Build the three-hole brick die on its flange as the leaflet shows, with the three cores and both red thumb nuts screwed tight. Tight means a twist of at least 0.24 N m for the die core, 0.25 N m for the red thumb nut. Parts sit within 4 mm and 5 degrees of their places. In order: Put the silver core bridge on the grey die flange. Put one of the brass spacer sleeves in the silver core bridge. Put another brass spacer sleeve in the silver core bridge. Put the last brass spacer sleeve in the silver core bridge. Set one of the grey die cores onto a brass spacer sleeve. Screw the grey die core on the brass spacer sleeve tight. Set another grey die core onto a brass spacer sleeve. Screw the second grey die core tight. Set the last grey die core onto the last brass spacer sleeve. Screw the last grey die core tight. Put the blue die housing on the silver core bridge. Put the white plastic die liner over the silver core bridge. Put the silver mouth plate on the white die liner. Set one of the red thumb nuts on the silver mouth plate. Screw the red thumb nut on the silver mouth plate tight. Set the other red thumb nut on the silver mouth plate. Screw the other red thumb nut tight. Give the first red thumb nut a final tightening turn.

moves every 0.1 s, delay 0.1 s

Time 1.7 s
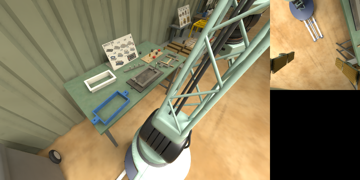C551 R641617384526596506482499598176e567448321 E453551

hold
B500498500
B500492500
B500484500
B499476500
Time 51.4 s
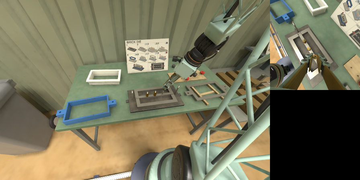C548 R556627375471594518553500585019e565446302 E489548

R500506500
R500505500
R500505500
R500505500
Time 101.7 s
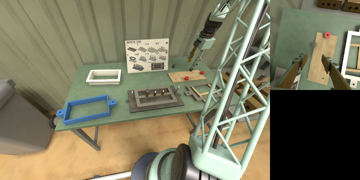C548 R637632456501600505527505404064e598489360 E489548

R520524514497494500500
R510524508499497499500
R505516503
hold
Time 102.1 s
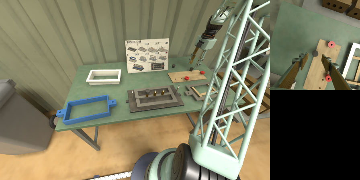C548 R644641461499600499535499406064e603499368 E489548

hold
hold
hold
hold
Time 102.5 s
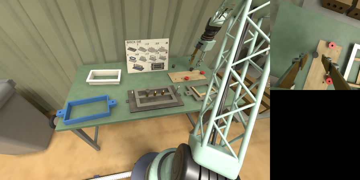C548 R645642461500600500534500406064e602498367 E489548

R501510500501499500500
R502520500
R502524500500499500500
R500518500
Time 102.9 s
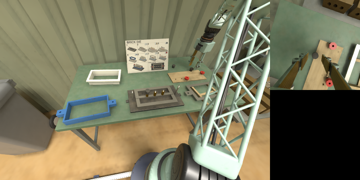C548 R645647461500600500535500406064e604501369 E489548

R500509500
hold
hold
R500500499500500500460
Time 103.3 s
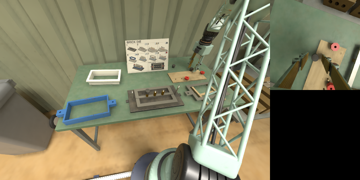C548 R645650461500600500536500407064e604502370 E489548

R500500500500500500460
R500500500500500500460
R500500500500500500462
hold
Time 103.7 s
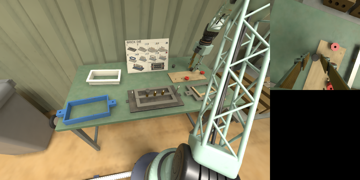C548 R645650461500600500536500407040e604502370 E489548

hold
hold
hold
R499487499500498500500
R497474498500495500500
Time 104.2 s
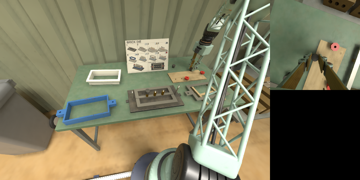C548 R645650461500600500536500407032e604501369 E489548

R489463491500489500500
R480465484500485500500
R470473475499484500500
R463482470499484500500
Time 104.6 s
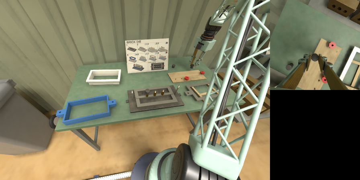C548 R639636456501600502552501414032e597488361 E489548

R459492468498484501500
R459494466498485501500
R459496466498486501500
R458496466498486501500
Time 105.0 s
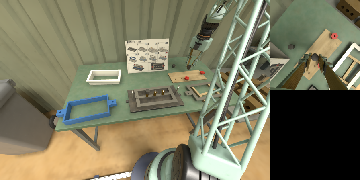C548 R622633442501600502570501428032e586476350 E489548

R459496466498486501500
R459497466497485502500
R459496466498485502500
R458496466498486502500
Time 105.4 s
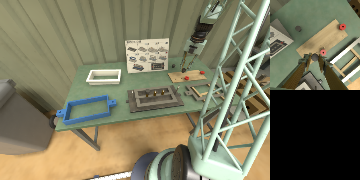C548 R604631427501600502584500445032e577466340 E489548

R458496465498486501500
R459497466498486501500
R459497466498486501500
R459496467498487502500
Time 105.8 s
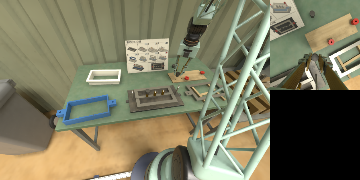C548 R587630412502600502593499464032e567459330 E489548

R458496467498487502500
R459496466498487502500
R459496466498488502500
R459496466498489502500
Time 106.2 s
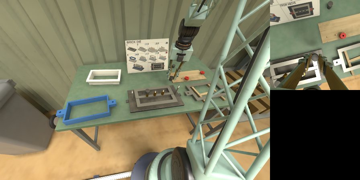C548 R569629398501600502598499483032e558453320 E489548

R458497466498489502500
R458497466498490502500
R459497466498490502500
R461497468498491502500
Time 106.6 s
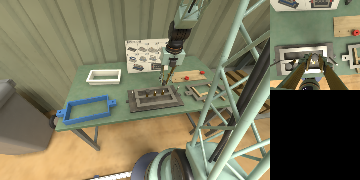C548 R552627383501600502600499498032e550448309 E489548

R468501474498492502500
R478504483498495502500
R489504492
R496502498499499502500
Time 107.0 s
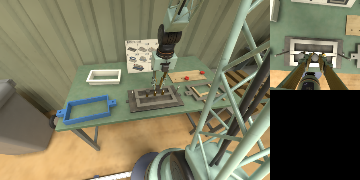C548 R540628373501600501600499508032e545447305 E489548

hold
hold
hold
hold
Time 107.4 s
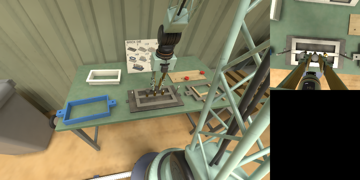C548 R539628373500600500600500509032e546447306 E489548

R500501500
R500503500
R500504500
R500504500
R500504500
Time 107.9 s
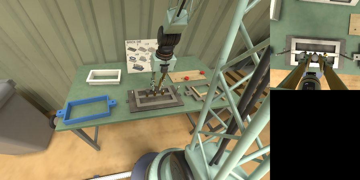C548 R539630373500600500600500509032e545447307 E489548

R500505500
R500505500
R500505500
R500504500
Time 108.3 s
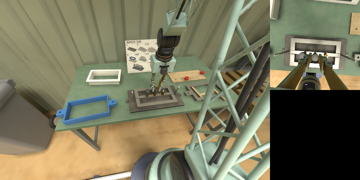C548 R539632373500600500600500509032e545448310 E489548

R500504500
R500500500
hold
hold
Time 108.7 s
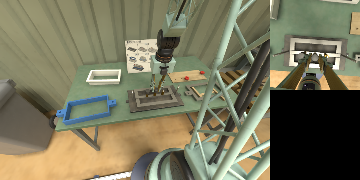C548 R539633373500600501600500509032e545448310 E489548

hold
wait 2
R500500500499517500500
R500500500499535500500
R500500500500542500500
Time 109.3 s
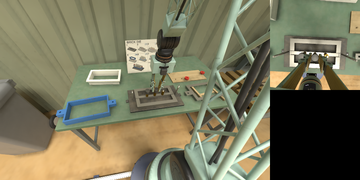C548 R539633373500600500600500492032e545449310 E489548

R500500500501541500500
R500500500500541500500
R500500500500541501500
R500500500500541501500
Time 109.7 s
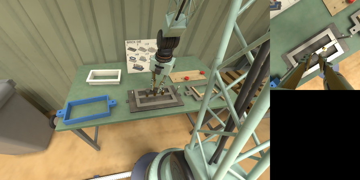C548 R539633373500600500576500435032e545448310 E489548

R500500500500541500500
R499500501500541500500
R499500501501541500500
R500500500501541500500
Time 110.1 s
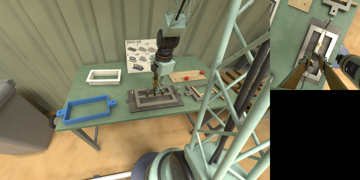C548 R539633373500600500525500403032e545449310 E489548

R500500501501541501500
R500500501501542501500
R499500501500542500500
R499500501501541500500
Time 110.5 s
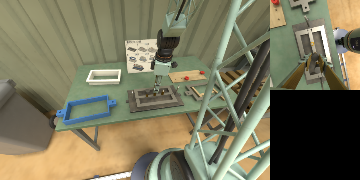C548 R539633373500600500464500407032e545449310 E489548

R500500501501540500500
R500500501501541501500
R500500501500542500500
R500500501500538500500
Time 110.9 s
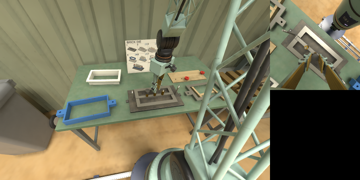C548 R539633373500600500417500445032e545449310 E489548

R500500501500522500500
hold
hold
R500500501501500500514
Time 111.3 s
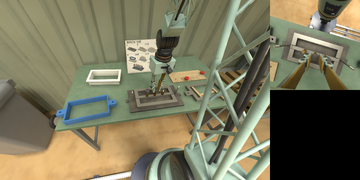C548 R539633373501600500405500470032e545449310 E489548

R500500501501499500500
R500500501500496500500
R500500500500482500500
R500500500500467500500
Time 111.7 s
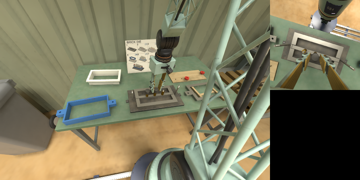C548 R539633373501600500406501465046e545449310 E489548

R500500500500460500500
R500500500500459500500
R500500499500459500500
R500500500500459500500
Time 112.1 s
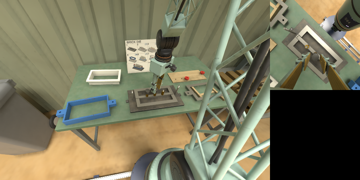C548 R539633373500600500441501419046e545448310 E489548

R500500501500459500500
R500500500500459500500
R500500500500459500500
R500500500500459500500
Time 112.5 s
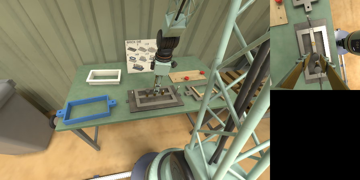C548 R539633373500600501499501400046e545448310 E489548

R500500500500459500500
R500500500500459500500
R500500500500459500500
R500500500500459500500
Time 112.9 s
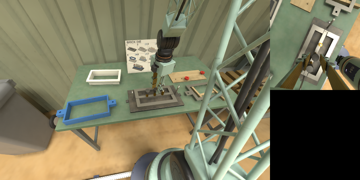C548 R539633373500600501557501418046e545448310 E489548

R500500500500460500500
R501500500500460500500
R501500500500459500500
R500500500500459500500
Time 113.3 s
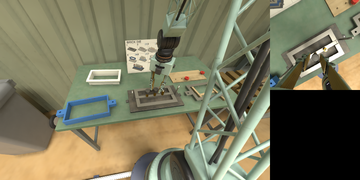C548 R539633373499600500594501466046e546449310 E489548

R500500500500459499500
R500500500500459499500
R500500500500459500500
R500500500500459500500
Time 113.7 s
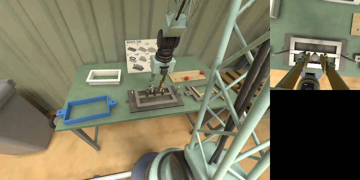C548 R539633373500600500596500527046e545449310 E489548

R500500500500459500500
R500500500500459500500
R500500500500459500500
R500500500500459500500
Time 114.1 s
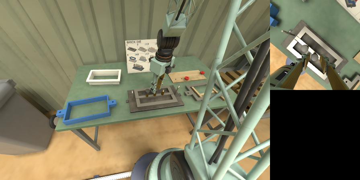C548 R539633373500600500563501578046e545449310 E489548

R500500500500459500500
R500501500500459500500
R500500500500459500500
R500500500500459500500
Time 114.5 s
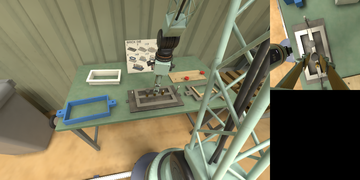C548 R539633373500600499506501600046e545449311 E489548

R500500500500459500500
R500500500500460500500
R500500500500460500500
R500500500500459500500
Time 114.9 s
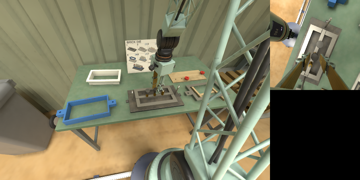C548 R539633373500600499448501585046e545449311 E489548

R500500500500459500500
R500500500500459500500
R500500500500459500500
R500500500500462500475
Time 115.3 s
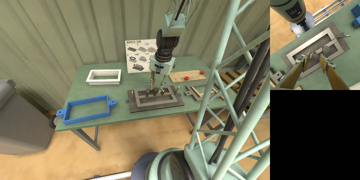C548 R539633373500600500408501539046e545449311 E489548

R500500500500477500500
R500500500500495500500
R500500500500517500500
R500500500500534500500
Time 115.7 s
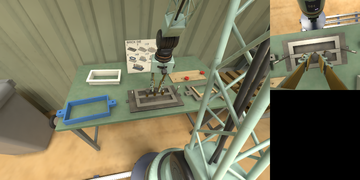C548 R539633373501600500401501515032e545449311 E489548

R500500500500542500500
R500500500500542500500
R500500500500542500500
R500500500500541500500
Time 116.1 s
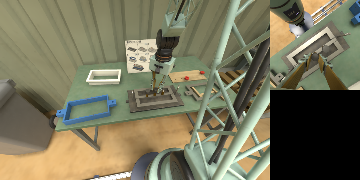C548 R539633373500600499428501569032e545449311 E489548

R499500500500541500500
R499500500500541500500
R499500500500541500500
R499500500500541500500
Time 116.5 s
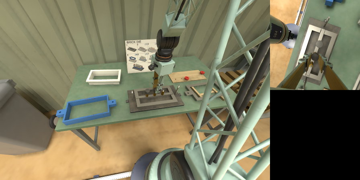C548 R540633373500600499481501598032e545449311 E489548

R499500501500541500500
R499500501500541500500
R499500501501541500500
R499500500501541500500
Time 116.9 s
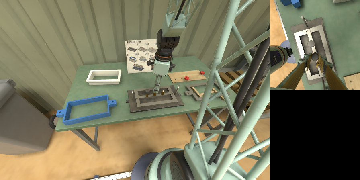C548 R540633373500600499541501591032e545449311 E489548

R499500501501542500500
R499500501501542500500
R499500501501541500500
R500500502501541500500
